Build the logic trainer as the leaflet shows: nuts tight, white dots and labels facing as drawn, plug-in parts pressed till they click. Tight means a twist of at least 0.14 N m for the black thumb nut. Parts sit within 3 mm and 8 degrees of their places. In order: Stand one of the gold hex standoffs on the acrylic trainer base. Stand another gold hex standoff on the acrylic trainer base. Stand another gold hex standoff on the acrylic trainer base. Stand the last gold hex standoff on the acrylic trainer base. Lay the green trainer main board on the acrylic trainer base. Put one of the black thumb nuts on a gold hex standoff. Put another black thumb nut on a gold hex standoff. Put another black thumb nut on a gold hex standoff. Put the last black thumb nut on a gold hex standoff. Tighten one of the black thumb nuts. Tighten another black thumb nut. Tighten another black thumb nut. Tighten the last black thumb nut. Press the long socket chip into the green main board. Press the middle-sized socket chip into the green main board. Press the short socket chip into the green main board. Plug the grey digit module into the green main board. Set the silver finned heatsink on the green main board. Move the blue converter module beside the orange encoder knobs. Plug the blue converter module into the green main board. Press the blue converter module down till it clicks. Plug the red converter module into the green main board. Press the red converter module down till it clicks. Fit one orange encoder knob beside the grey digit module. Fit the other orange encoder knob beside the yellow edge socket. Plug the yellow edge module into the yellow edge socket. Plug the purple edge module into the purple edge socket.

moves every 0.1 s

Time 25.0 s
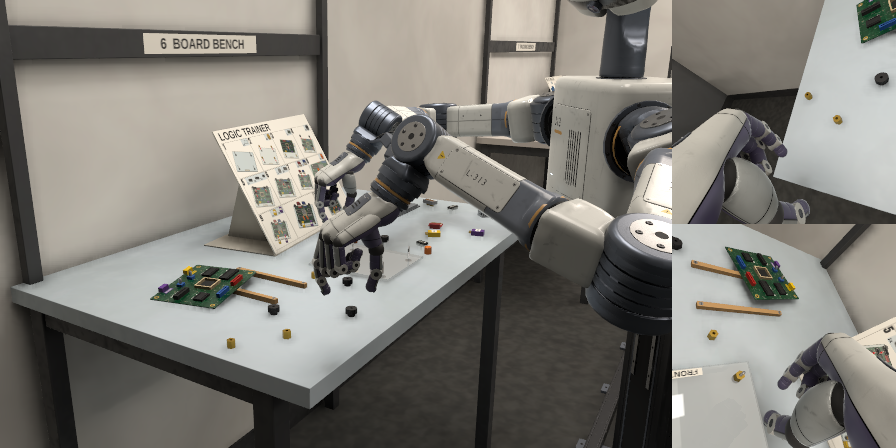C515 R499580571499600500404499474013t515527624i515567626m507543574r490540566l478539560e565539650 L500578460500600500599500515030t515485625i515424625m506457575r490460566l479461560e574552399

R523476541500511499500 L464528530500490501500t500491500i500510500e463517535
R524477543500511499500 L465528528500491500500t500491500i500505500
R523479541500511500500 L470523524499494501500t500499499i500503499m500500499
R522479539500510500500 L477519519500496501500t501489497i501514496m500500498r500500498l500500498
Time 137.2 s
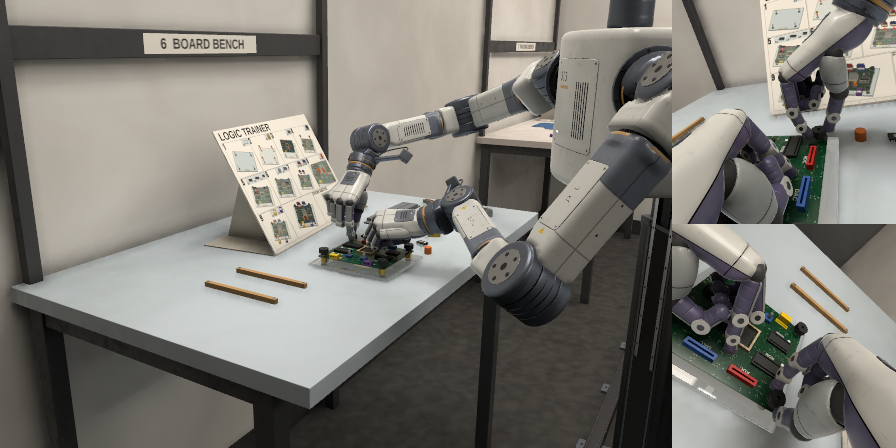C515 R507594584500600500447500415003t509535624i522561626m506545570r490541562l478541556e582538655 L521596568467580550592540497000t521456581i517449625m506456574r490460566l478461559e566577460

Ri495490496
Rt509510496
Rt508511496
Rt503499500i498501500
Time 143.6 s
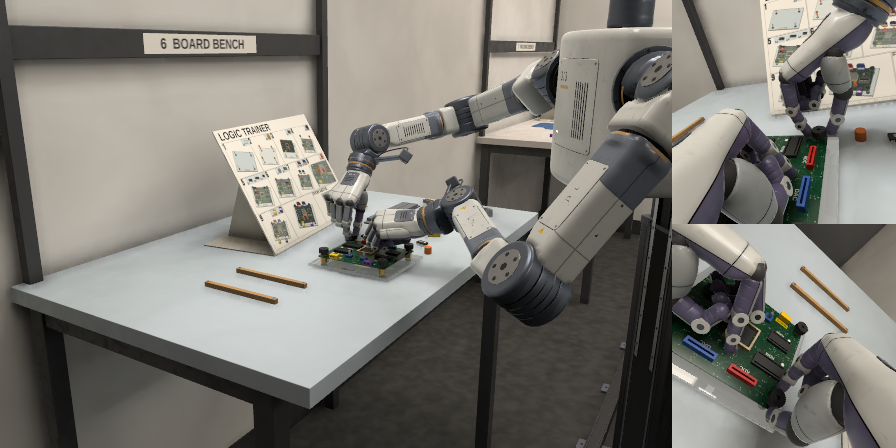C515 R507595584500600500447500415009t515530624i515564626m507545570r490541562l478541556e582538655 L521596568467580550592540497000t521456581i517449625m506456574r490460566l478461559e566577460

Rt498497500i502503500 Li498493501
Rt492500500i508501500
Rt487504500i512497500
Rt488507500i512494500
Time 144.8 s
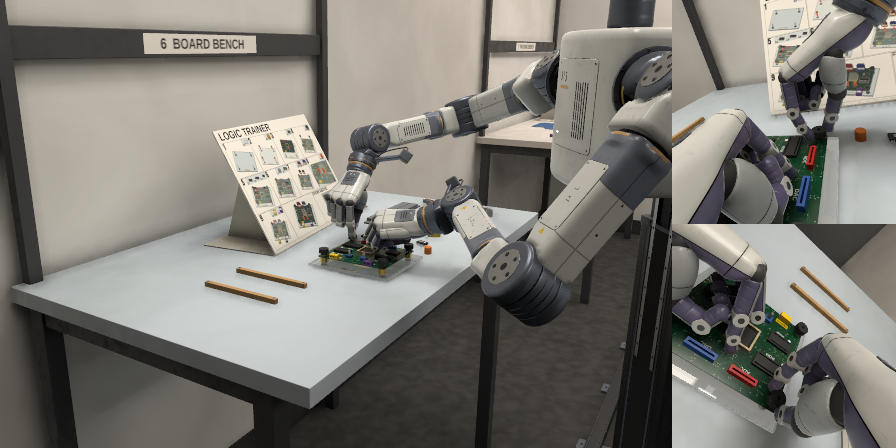C515 R507594584500600500447500415001t506536625i524559626m506545570r490541562l478541556e582538655 L521596568467580550592540497000t521456581i517449625m506456574r490460566l478461559e566577460

Rt511508497i495491496
Ri495490496
Rt510510496i496489496
Ri497489496
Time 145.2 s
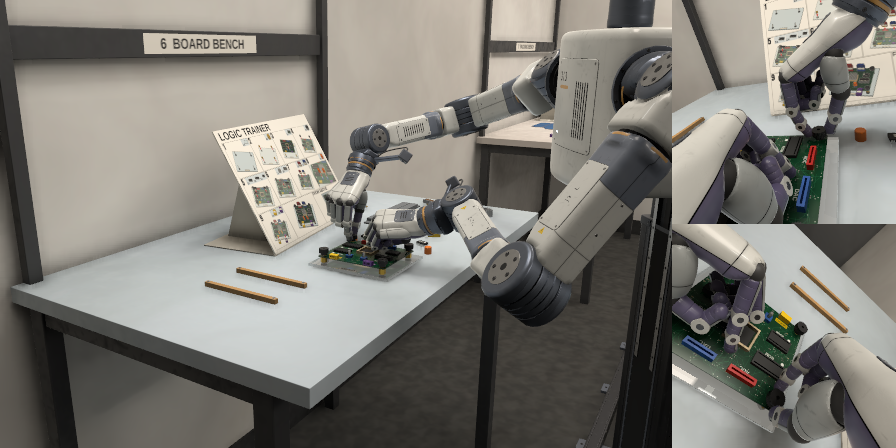C515 R507595584500600500447500415005t513533624i517561626m506545570r490541562l478541556e582538655 L521596568467580550592540497000t521456581i517449625m506456574r490460566l478461559e566577460

Rt507511496
Rt503498500i499502500
Rt502495500i499505500
Rt500495500i501504500
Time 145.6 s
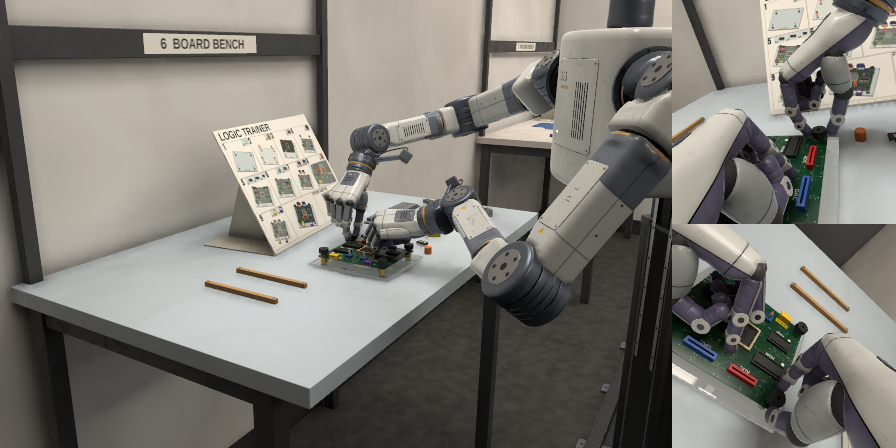C515 R507595584500600500447500415010t516530624i515565626m507545570r490541562l478541556e582538655 L521596568467580550592540497000t521456581i517449625m506456574r490460566l478461559e566577460

Rt494498500i505502500
Rt489502500i511498500
Rt486506500i512494500 Li498494501
Rt491508500i509493500
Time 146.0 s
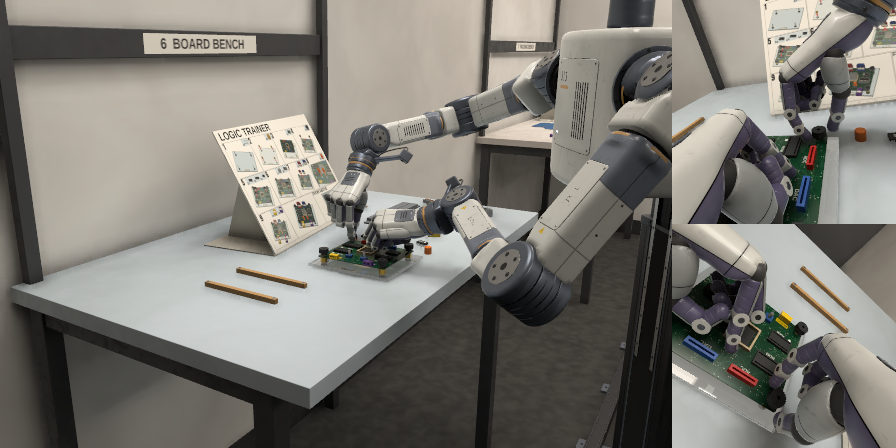C515 R507595584500600500447500415007t503531625i527562626m506545570r490541562l478541556e582538655 L521596568467580550592540497000t521456581i517449625m506456574r490460566l478461559e566577460

Rt499509500i502492499
Rt506511499i496490498
Rt509511498i493489496
Rt509506499i494491497
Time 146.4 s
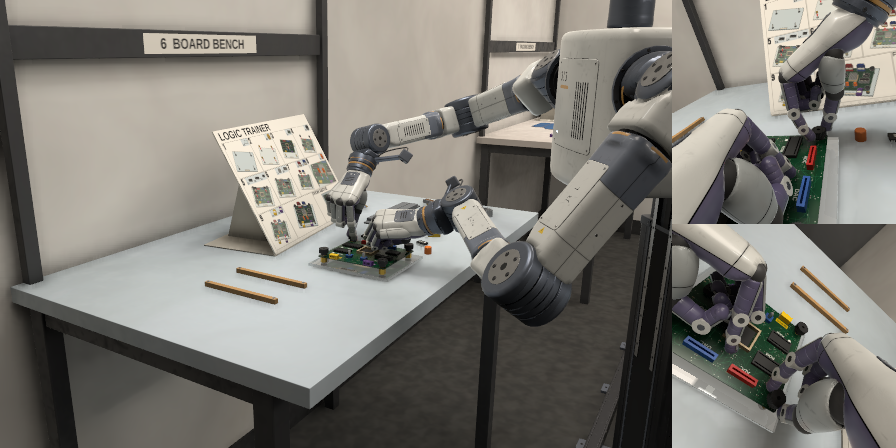C515 R507595584500600500447500415000t504539624i526558626m506545570r490541562l478541556e582538655 L521596568467580550592540497000t521456581i517449625m506456574r490460566l478461559e566577460

Rt509505499i495492497
Rt510506499
Rt510507498i496492497
Rt510508497i495491496
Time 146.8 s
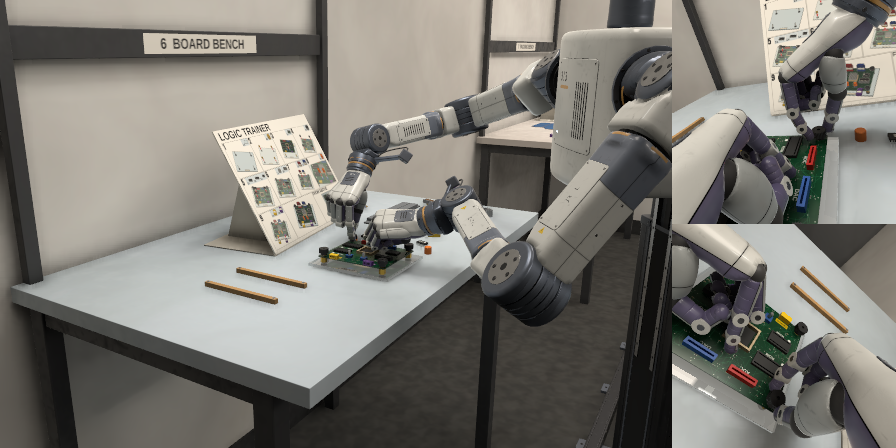C515 R507595584500600500447500415001t507536625i523560626m506545570r490541562l478541556e582538655 L521596568467580550592540497000t521456581i517449625m506456574r490460566l478461559e566577460

Rt510508497i495490496
Rt510509497i496489496
Rt509510496i497489496
Rt508511496
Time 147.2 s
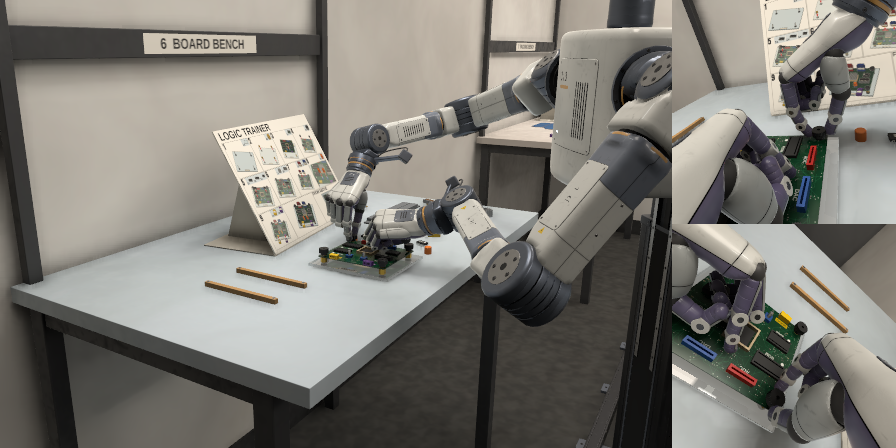C515 R507595584500600500447500415005t514533624i516561626m506545570r490541562l478541556e582538655 L521596568467580550592540497000t521456581i517450625m506456574r490460566l478461559e566577460

Rt503499500i498501500
Rt502496500i499504500 Li498493501
Rt501495500i499504500
Rt497497500i503503500
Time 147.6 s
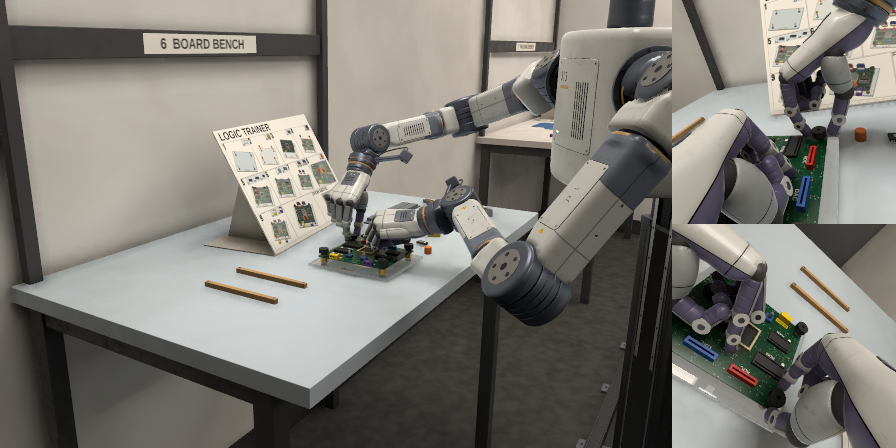C515 R507595584500600500447500415011t516529624i515565626m507545570r490541562l478541556e582538655 L521596568467580550592540497000t521456581i517449625m506456574r490460566l478461559e566577460

Rt491500500i509500500
Rt487505500i513496500
Rt488507500i511493500
Rt495508499i504492499
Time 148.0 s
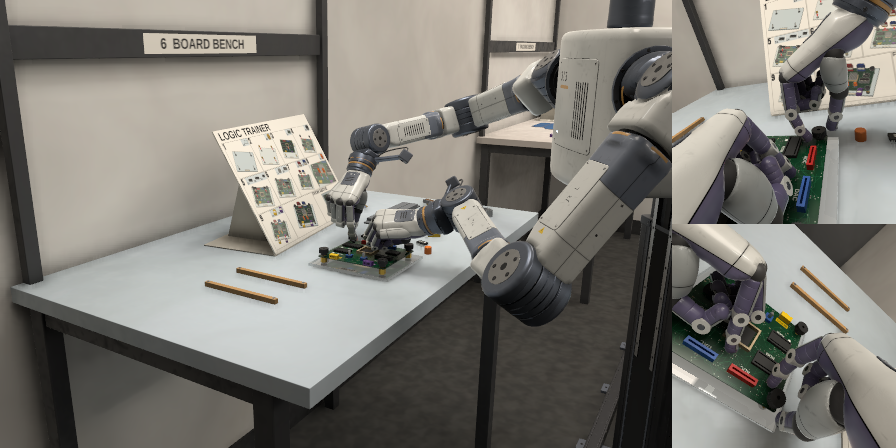C515 R507595584500600500447500415005t501533625i529561626m506545570r490541562l478541556e582538655 L521596568467580550592540497000t521456581i517449625m506456574r490460566l478461559e566577460

Rt503510499i497490498
Rt509511499i494489497
Rt510507500
Ri495492497
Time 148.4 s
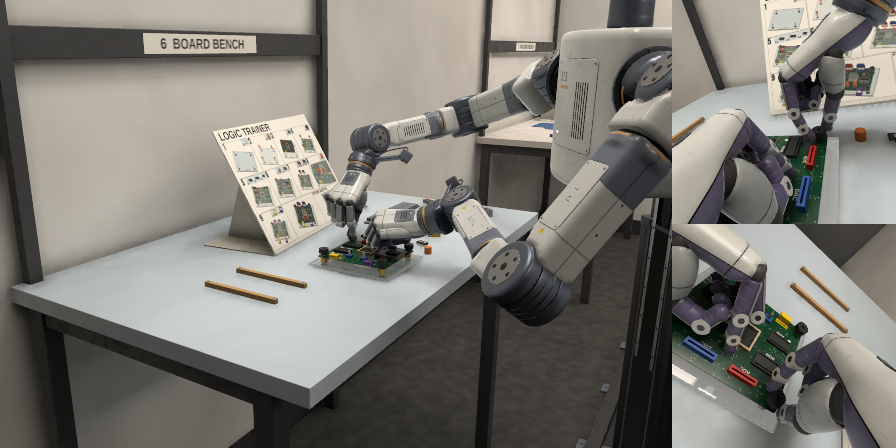C515 R507594584500600500447500415000t505538625i526558626m506545570r490541562l478541556e582538655 L521596568467580550592540497000t521456581i517449625m506456574r490460566l478461559e566577460

Rt509506499
Rt509506498i495492497
Rt510507497i495491496
Rt511508497i495491496
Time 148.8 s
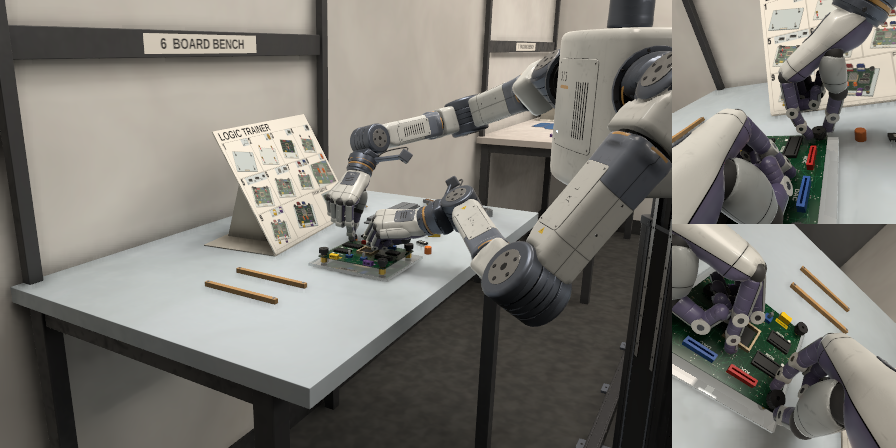C515 R507595584500600500447500415002t508535624i522560626m506545570r490541562l478541556e582538655 L521596568467580550592540497000t521456581i517449625m506456574r490460566l478461559e566577460

Rt510509497i495490496
Rt509510496i496489496
Rt508511496
Rt504499500i499500500
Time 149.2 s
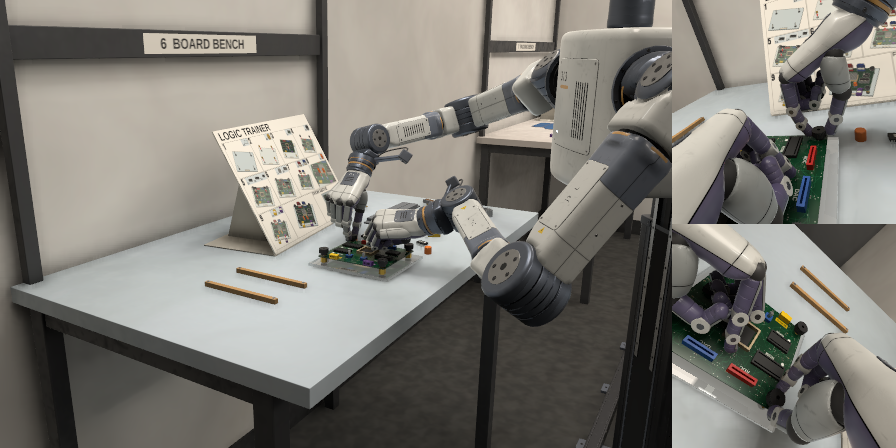C515 R507595584500600500447500415005t514533624i515562626m507545570r490541562l478541556e582538655 L521596568467580550592540497000t521456581i517449625m506456574r490460566l478461559e566577460

Rt503497500i500503500
Rt502495500i499504500
Rt499497500i501503500
Rt492499500i506501500
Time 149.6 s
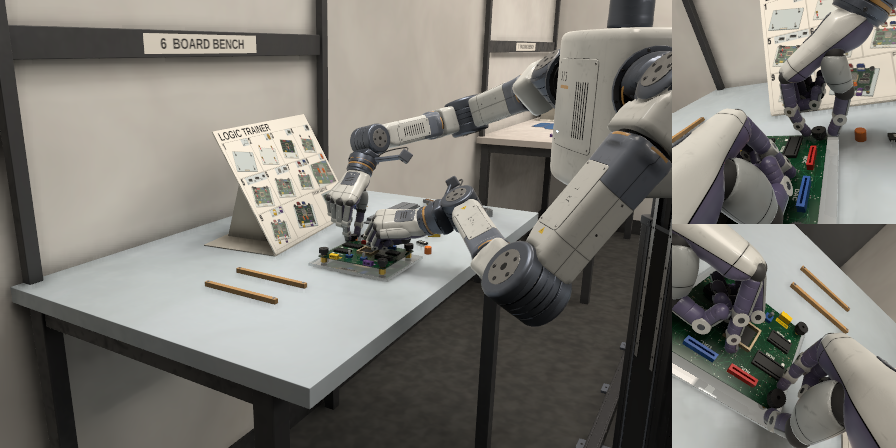C515 R507595584500600500447500415012t515528624i516566626m507545570r490541562l478541556e582538655 L521596568467580550592540497000t521456581i517449625m506456574r490460566l478461559e566577460

Rt487503500i511497500
Rt487506500i512494500
Rt493508499i508493499
Rt501509499i501492498
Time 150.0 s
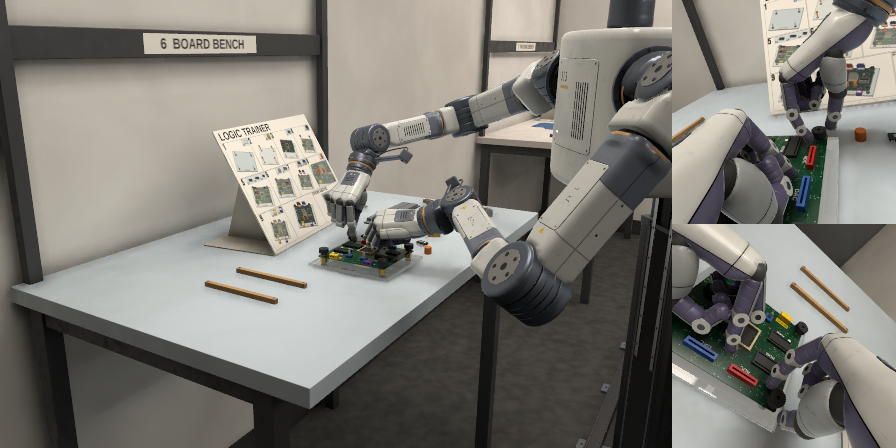C515 R507595584500600500447500415002t502535624i529559625m506545570r490541562l478541556e582538655 L521596568467580550592540497000t521456581i517449625m506456574r490460566l478461559e566577460

Rt507511499i495489498
Rt509510499i494489497
Rt509506500i495492498
Rt509506499i495492497
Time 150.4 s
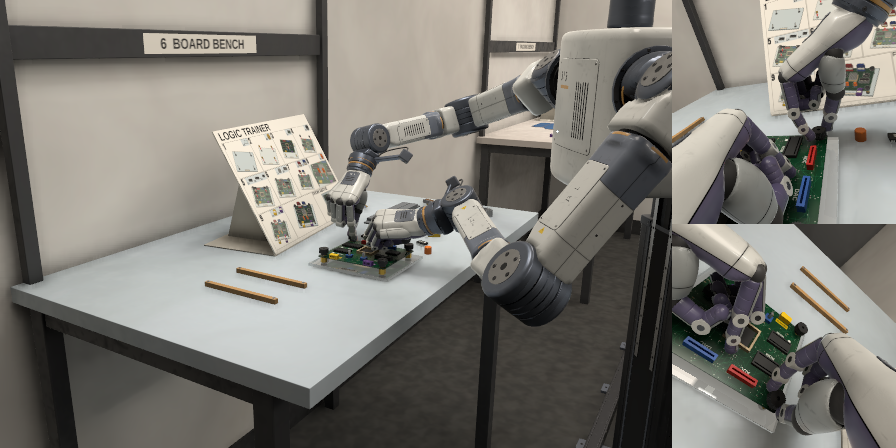C515 R507594584500600500447500415000t505537625i526558626m506545570r490541562l478541556e582538655 L521596568467580550592540497000t521456581i517449625m506456574r490460566l478461559e566577460

Rt509506498
Rt510507497i495492496
Rt511508497i495491496
Ri495490496
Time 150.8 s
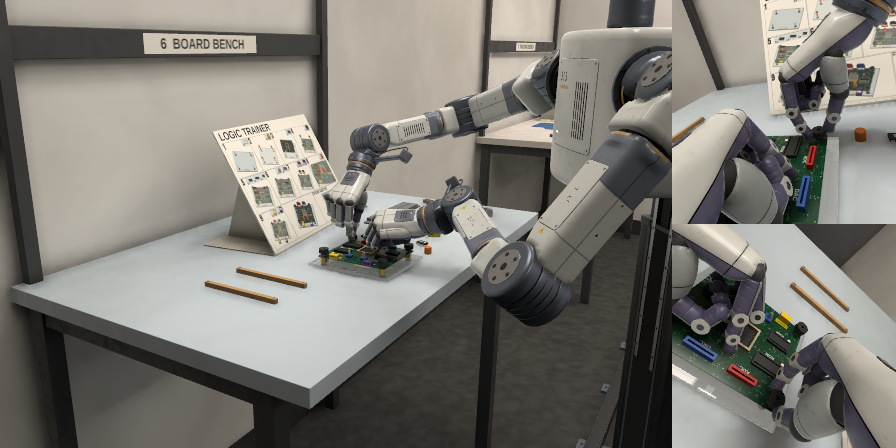C515 R507595584500600500447500415003t509534624i521561626m506545570r490541562l478541556e582538655 L521596568467580550592540497000t521456581i517449625m506456574r490460566l478461559e566577460

Rt510509497i496489496
Rt509511496i497489496
hold
Rt503498500i498501500
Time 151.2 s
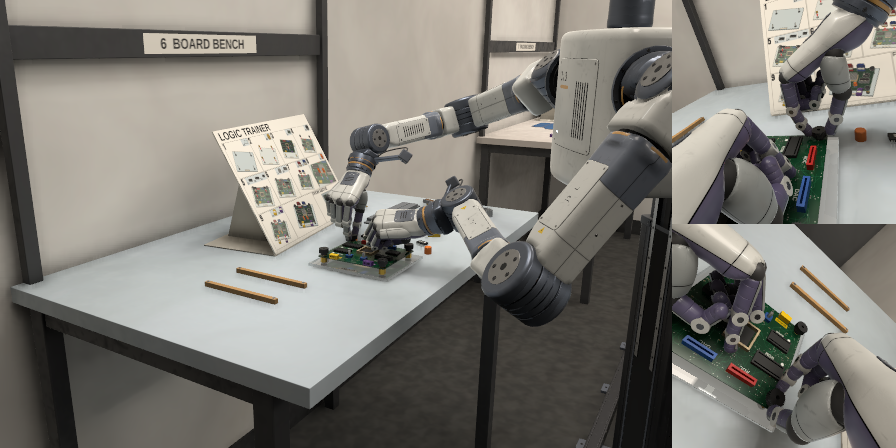C515 R507595584500600500447500415005t515533624i516562626m506545570r490541562l478541556e582538655 L521596568467580550592540497000t521456581i517449625m506456574r490460566l478461559e566577460

Rt502495500i499504500
Rt501495500i500504500
Rt496498500i504502500
Rt489502500i509499500
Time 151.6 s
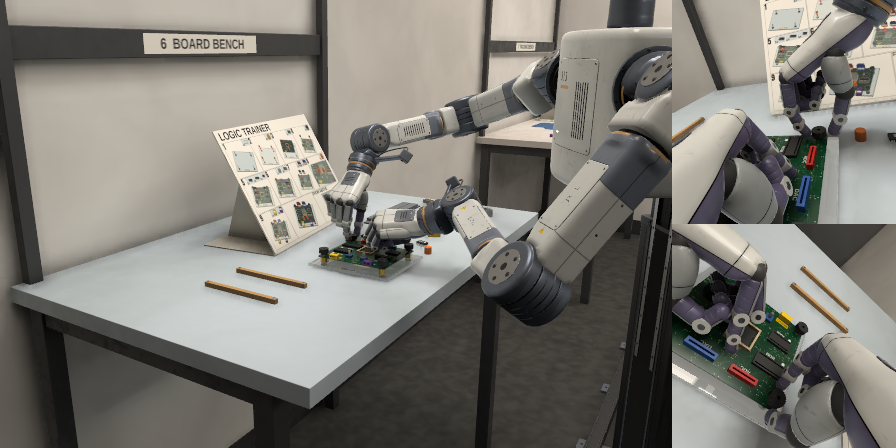C515 R507595584500600500447500415012t513528624i518565626m506545570r490541562l478541556e582538655 L521596568467580550592540497000t521456581i517449625m506456574r490460566l478461559e566577460

Rt486506500i512495500
Rt490507500i510493500
Rt497508499i503493499
Rt505510499i497490498
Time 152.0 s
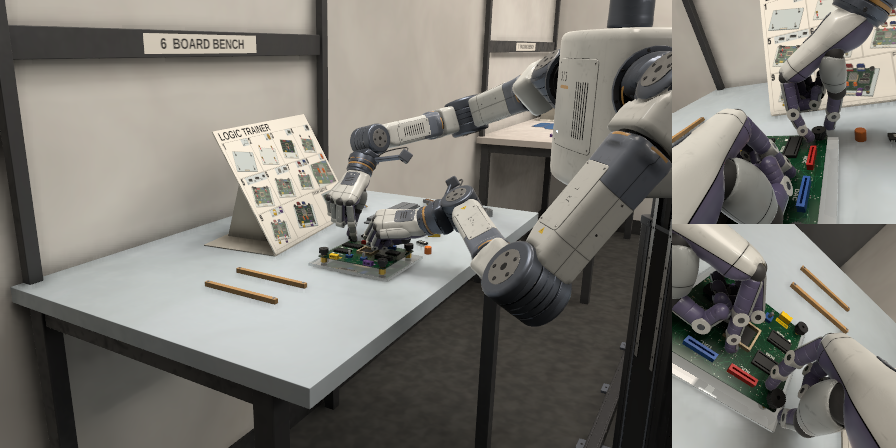C515 R507595584500600500447500415000t502536624i529558626m506545570r490541562l478541556e582538655 L521596568467580550592540497000t521456581i517449625m506456574r490460566l478461559e566577460

Rt509511499i494489497
Rt510506500i495491498
Ri495492497
Rt509506498
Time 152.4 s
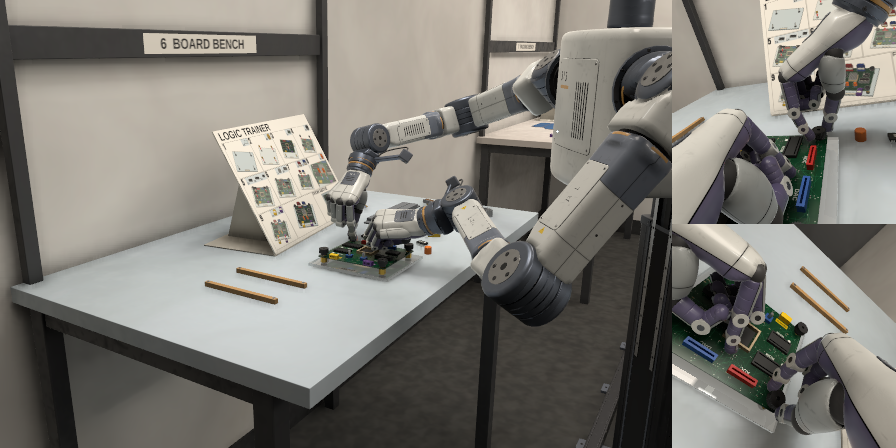C515 R507594584500600500447500415000t506537625i525558626m506545570r490541562l478541556e582538655 L521596568467580550592540497000t521456581i517449625m506456574r490460566l478461559e566577460

Rt509507498i495492496
Rt510507497i495491496
Rt511508497i495490496
Ri495490496
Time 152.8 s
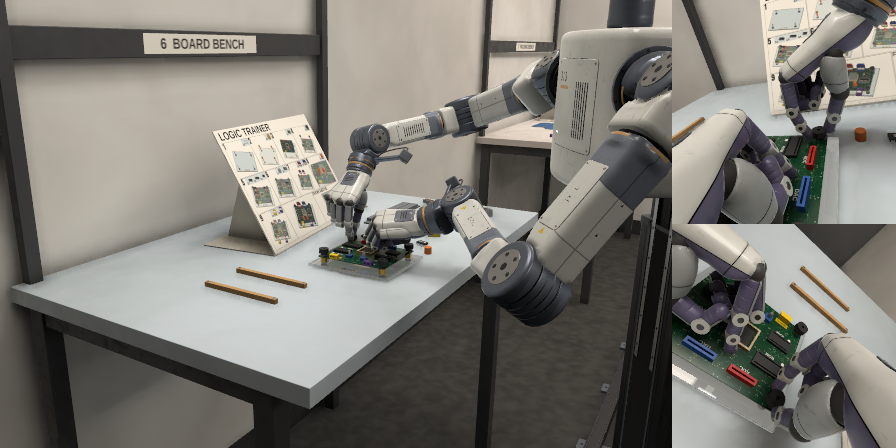C515 R507595584500600500447500415004t510534624i520561626m506545570r490541562l478541556e582538655 L521596568467580550592540497000t521456581i517449625m506456574r490460566l478461559e566577460

Rt509510496
Rt508511496
Rt503499500i498500500
Rt502496500i499503500
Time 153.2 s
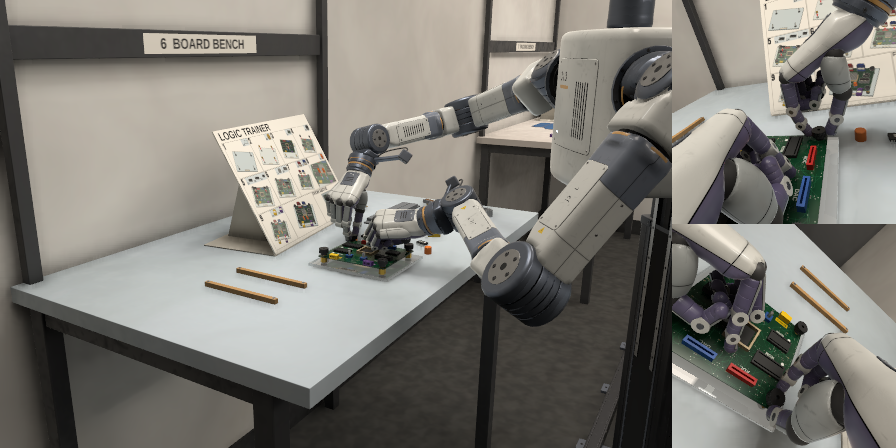C515 R507595584500600500447500415007t515532624i515563626m506545570r490541562l478541556e582538655 L521596568467580550592540497000t521456581i517449625m506456574r490460566l478461559e566577460

Rt502495500i499504500
R498502501t498497500i502503500
Rt492500500i508500500
Rt487504500i512496500 Li499494501
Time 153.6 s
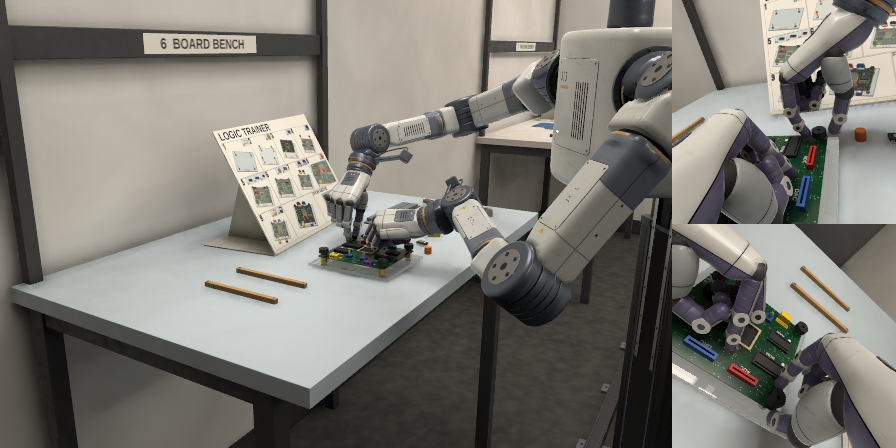C515 R507595584500600500447500415011t510529624i521565626m506545570r490541562l478541556e582538655 L521596568467580550592540497000t521456581i517449625m506456574r490460566l478461559e566577460

Rt487507500i512494500
Rt494508499i506493499
Rt502509499i499491498
R498502501t508511499i494489497 Li498494501
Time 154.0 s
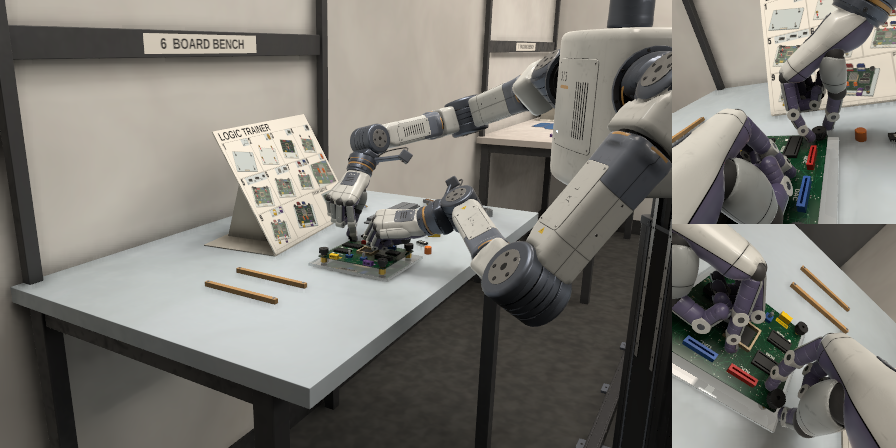C515 R507595584500600500447500415000t503538624i528557625m506545570r490541562l478541556e582538655 L521596568467580550592540497000t521456581i517449625m506456574r490460566l478461559e566577460

Rt509510499i494489497
Rt509506500i495492498
Rt509505499
Rt510506498i495492496
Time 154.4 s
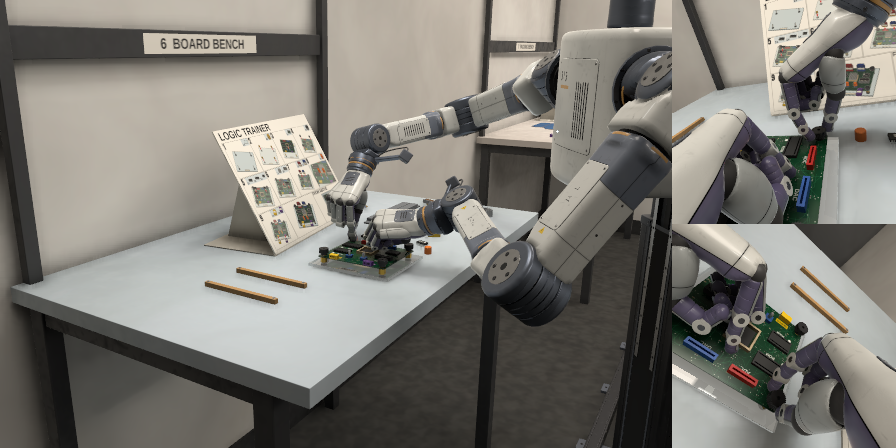C515 R507595584500600500447500415000t506537625i526558626m506545570r490541562l478541556e582538655 L521596568467580550592540497000t521456581i517449625m506456574r490460566l478461559e566577460

Rt510507498i495491496
Rt510507497i494491496
Rt511509497i495490496
Ri495489496
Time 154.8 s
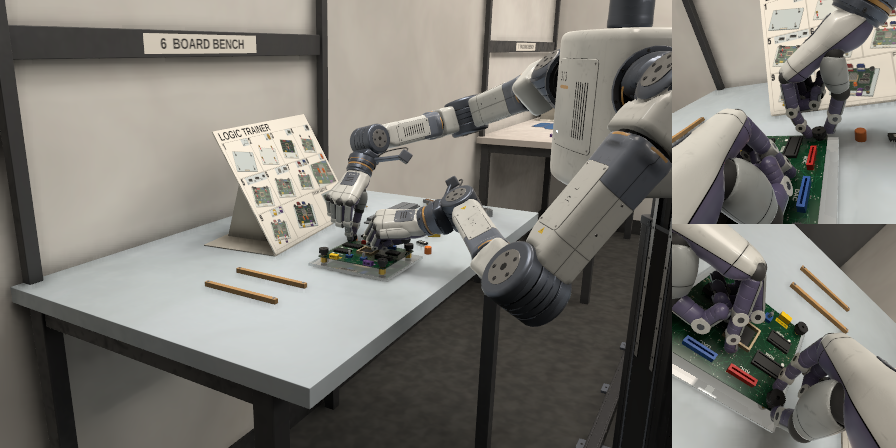C515 R507595584500600500447500415004t511534624i519561626m506545570r490541562l478541556e582538655 L521596568467580550592540497000t521456581i517449625m506456574r490460566l478461559e566577460

Rt509511496
hold
Rt503497500i500502500
Rt502495500i500505500
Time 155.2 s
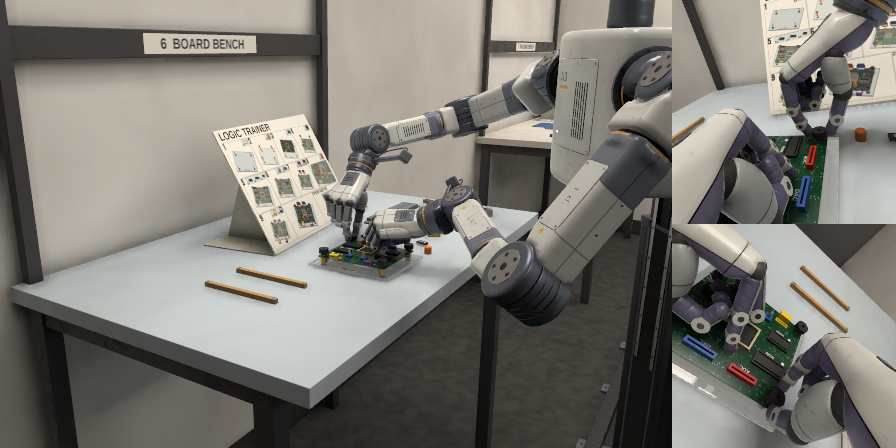C515 R507595584500600500447500415007t515531624i515563626m507545570r490541562l478541556e582538655 L521596568467580550592540497000t521456581i517450625m506456574r490460566l478461559e566577460

Rt500495500
Rt494498500i505502500
Rt488502500i510498500
Rt486506500i513494500
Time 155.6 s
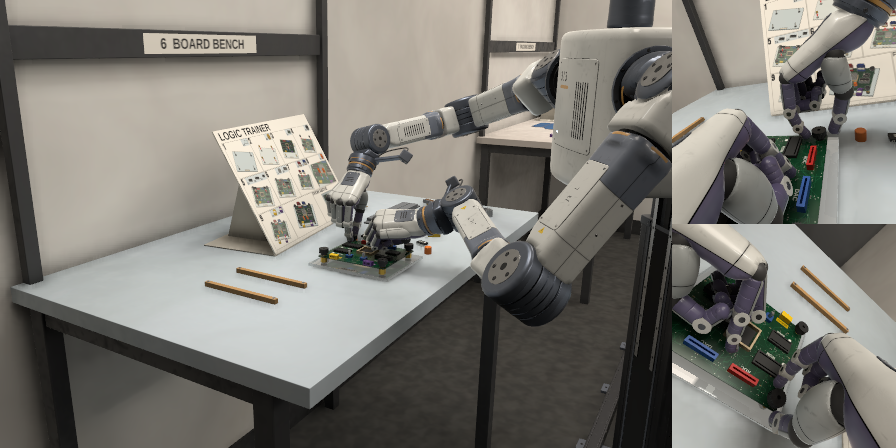C515 R507595584500600500447500415010t507529625i523565626m506545570r490541562l478541556e582538655 L521596568467580550592540497000t521456581i517449625m506456574r490460566l478461559e566577460

Rt491508500i509493500
Rt499509499i502492499
Rt506510499i496490498
Rt509511498i494488496
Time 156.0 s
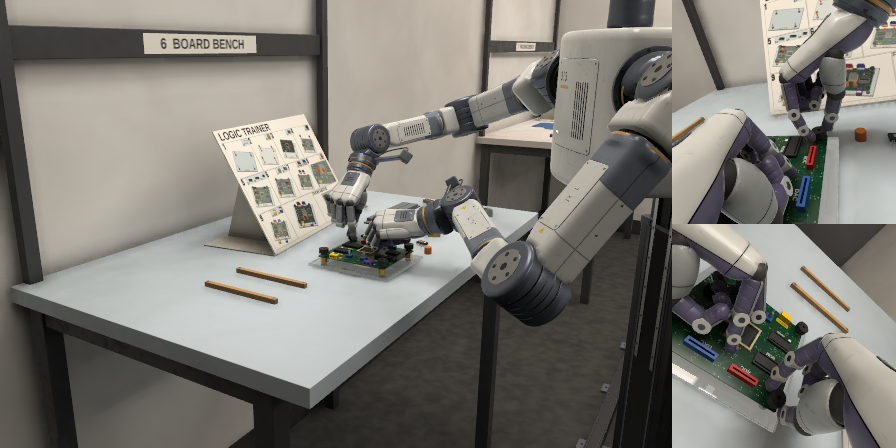C515 R507595584500600500447500415000t504538624i528557626m506545570r490541562l478541556e582538655 L521596568467580550592540497000t521456581i517449625m506456574r490460566l478461559e566577460

Rt509506499i495491497
Rt509505499i495492497 Li498493501
Ri495492497
Rt510506498i495492496
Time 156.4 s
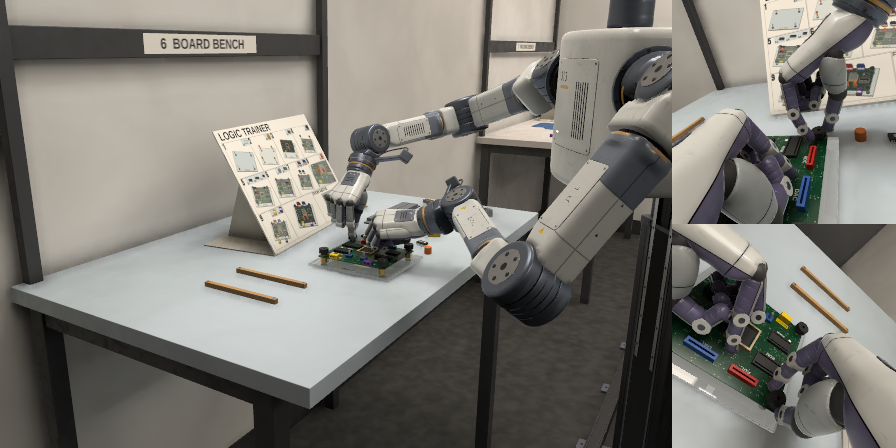C515 R507595584500600500447500415001t506536624i525559626m506545570r490541562l478541556e582538655 L521596568467580550592540497000t521456581i517449625m506456574r490460566l478461559e566577460

Rt510507497i494491496
Rt511508497
Rt510509497i495489496
Rt509511497
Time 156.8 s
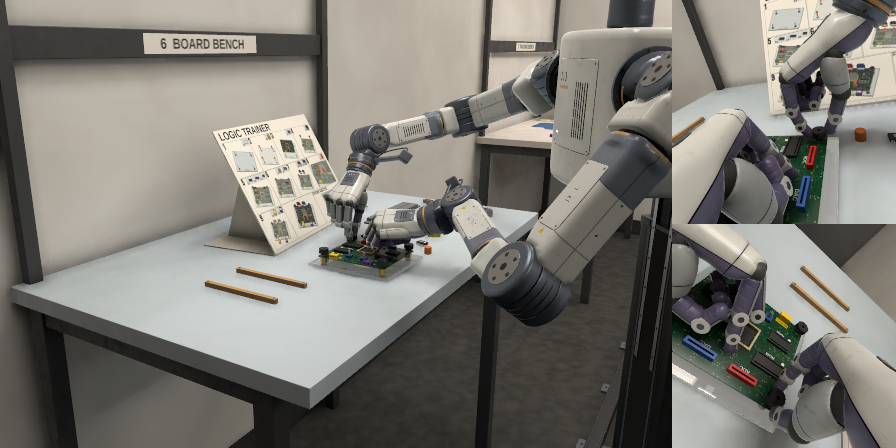C515 R507595584500600500447500415005t512533624i517561626m506545570r490541562l478541556e582538655 L521596568467580550592540497000t521456581i517449625m506456574r490460566l478461559e566577460

hold
Rt503499500i499501500
Rt502496500i499504500
Rt501495500i499504500
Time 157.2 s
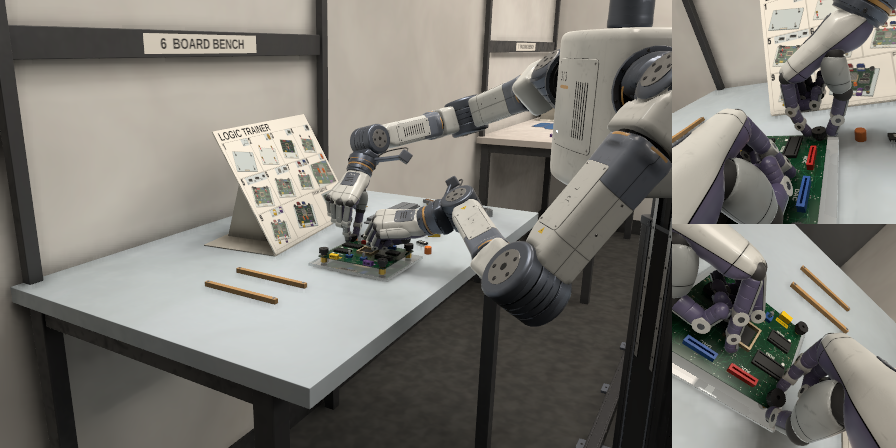C515 R507595584500600500447500415009t516530625i515564626m507545570r490541562l478541556e582538655 L521596568467580550592540497000t521456581i517449625m506456574r490460566l478461559e566577460

Rt497497500i503502500
Rt491500500i509499500
Rt487505500i513496500
Rt488507500i511494500
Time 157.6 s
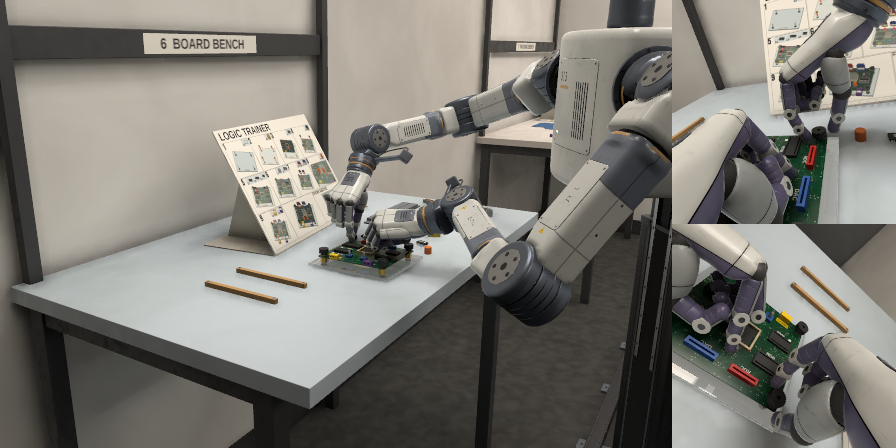C515 R507595584500600500447500415008t505531625i526563626m506545570r490541562l478541556e582538655 L521596568467580550592540497000t521456581i517449625m506456574r490460566l478461559e566577460

Rt495508499i504493499
Rt504510499i498491498
Rt509511498i494489497
Rt510507500
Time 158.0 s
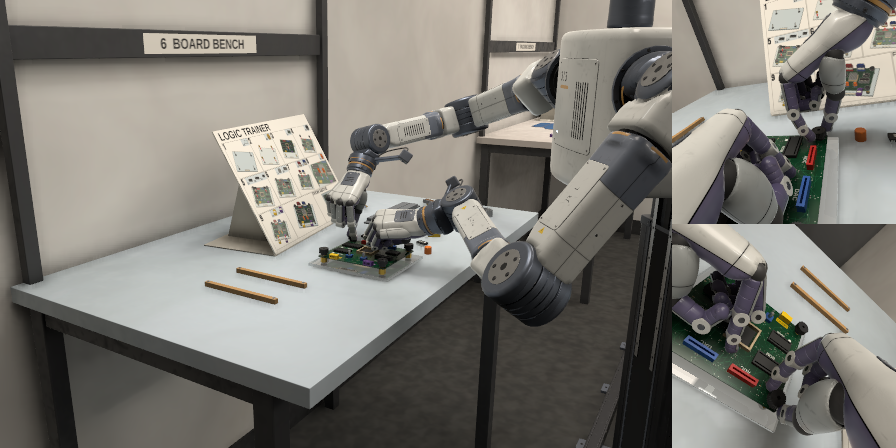C515 R507595584500600500447500415000t504538624i527558626m506545570r490541562l478541556e582538655 L521596568467580550592540497000t521456581i517449625m506456574r490460566l478461559e566577460

Rt509505499
Ri496492497
Rt509506498i495492497
Rt510507497i494491496
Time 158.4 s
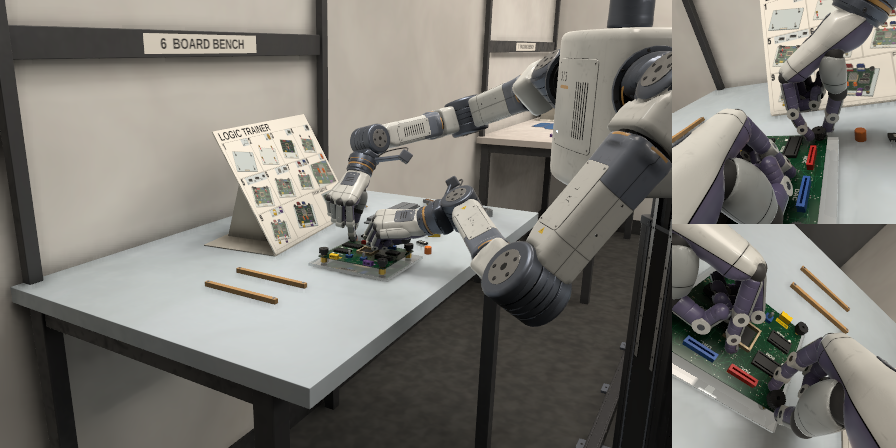C515 R507595584500600500447500415001t507536624i524559626m506545570r490541562l478541556e582538655 L521596568467580550592540497000t521456581i517449625m506456574r490460566l478461559e566577460

Rt510508497i494491496
Rt510509497i495490496
Rt509510497i496489496
Rt508511496 Li498494501
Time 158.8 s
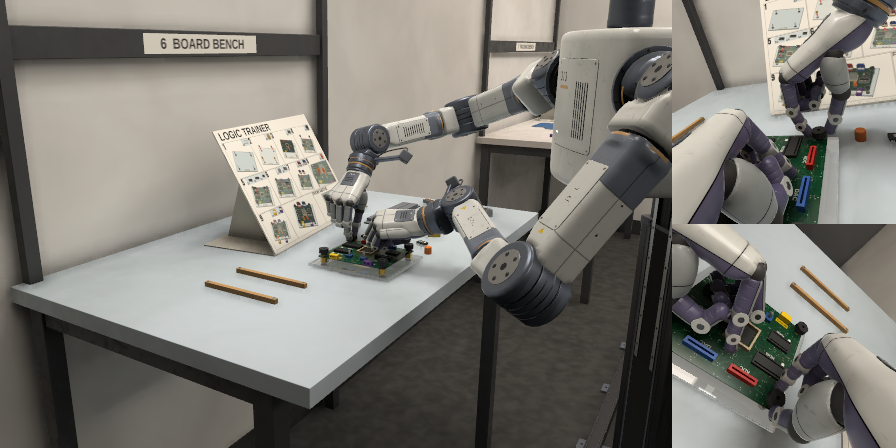C515 R507595584500600500447500415005t513533624i516561626m506545570r490541562l478541556e582538655 L521596568467580550592540497000t521456581i517449625m506456574r490460566l478461559e566577460

Rt504499500i498500500
Rt503497500i500503500
Rt502495500i499504500
Rt499497500i501503500
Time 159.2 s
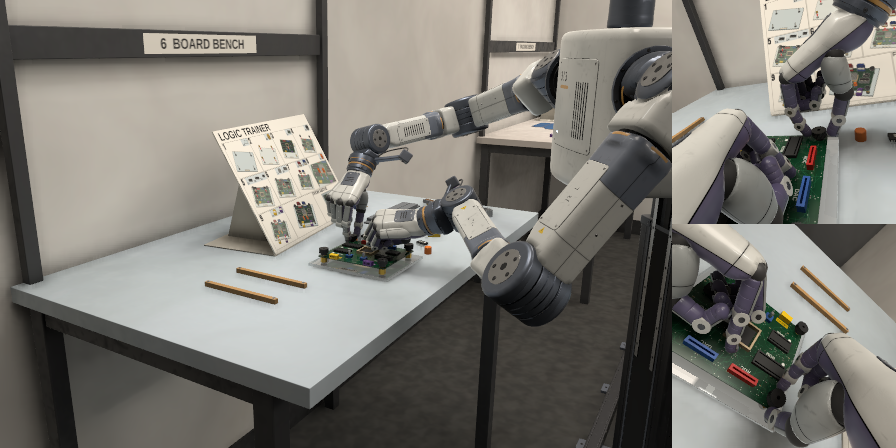C515 R507595584500600500447500415011t516529624i515565626m507545570r490541562l478541556e582538655 L521596568467580550592540497000t521456581i517449625m506456574r490460566l478461559e566577460

Rt493499500i507501500
Rt488503500i512497500
Rt487506500i513494500
Rt492507499i507493499
